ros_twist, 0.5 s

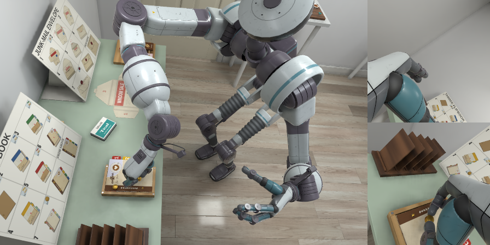R 751 165 848, 0 -1 -100, 99 16 -1, 4, tips 24 40 133, 27 73 135, 9 55 81. L 515 419 1033, 65 -76 8, -75 -65 -13, 119, tips 21 13 152, 30 -130 154, 6 -130 154. Base. Camera 928 509 1773, -41 -42 -81, -84 52 15

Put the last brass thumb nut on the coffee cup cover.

right_twist: {linear: {x: -0.002, y: 0.005, z: -0.002}, angular: {x: 0.00, y: 0.00, z: 0.00}}
right_gripper: {position: 0.000}
right_thumb: {thumb_x: 0.000, thumb_y: 0.000, thumb_z: 0.000}
right_index: {index_x: 0.000, index_y: 0.000, index_z: 0.000}
right_middle: {middle_x: 0.000, middle_y: 0.000, middle_z: 0.000}
left_twist: {linear: {x: 0.000, y: 0.000, z: 0.000}, angular: {x: 0.00, y: 0.00, z: 0.00}}
left_gripper: {position: 0.119}
left_thumb: {thumb_x: 0.000, thumb_y: 0.000, thumb_z: 0.000}
left_index: {index_x: 0.000, index_y: 0.000, index_z: 0.000}
left_middle: {middle_x: 0.000, middle_y: 0.000, middle_z: 0.000}
cmd_vel: {linear: {x: 0.000, y: 0.000}, angular: {z: 0.000}}
